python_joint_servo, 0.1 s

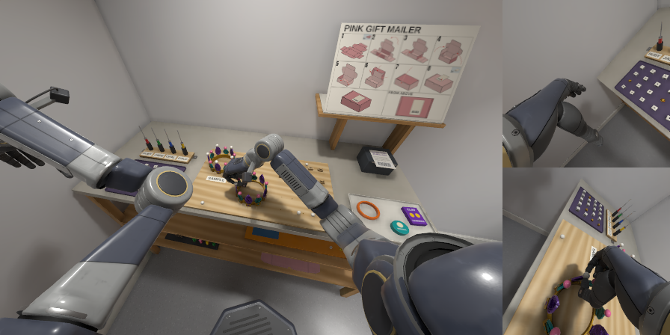R joints 26 48 -51 88 52 -81 -18, 533 -59 77, 0 0 -100, 59 81 0, 4, tips 17 33 106, 18 59 108, 6 43 70, -10 41 61, -21 39 56. L joints -17 83 51 86 -70 -92 -10, 535 404 279, 0 0 -100, -64 -77 0, 96, tips 15 12 123, 21 -106 124, 4 -106 125, -13 -107 122, -28 -104 102. Torso joints 578. Base. Camera 113 -19 592, 68 -16 -71, -23 -97 0
right.servo_j([0.455, 0.837, -0.896, 1.542, 0.905, -1.412, -0.313])
right.gripper.move(0.004)
right.move_thumb(0.017, 0.033, 0.106)
right.move_index(0.018, 0.059, 0.108)
right.move_middle(0.006, 0.043, 0.070)
right.move_ring(-0.010, 0.041, 0.061)
right.move_little(-0.021, 0.039, 0.056)
left.servo_j([-0.291, 1.444, 0.882, 1.509, -1.226, -1.605, -0.179])
left.gripper.move(0.096)
left.move_thumb(0.015, 0.012, 0.123)
left.move_index(0.021, -0.106, 0.124)
left.move_middle(0.004, -0.106, 0.125)
left.move_ring(-0.013, -0.107, 0.122)
left.move_little(-0.028, -0.104, 0.102)
torso.move(0.578)
base.move(0.000, 0.000, 0.000)

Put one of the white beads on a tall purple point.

right.servo_j([0.455, 0.837, -0.897, 1.541, 0.904, -1.412, -0.313])
right.gripper.move(0.003)
right.move_thumb(0.017, 0.032, 0.106)
right.move_index(0.018, 0.057, 0.107)
right.move_middle(0.006, 0.043, 0.069)
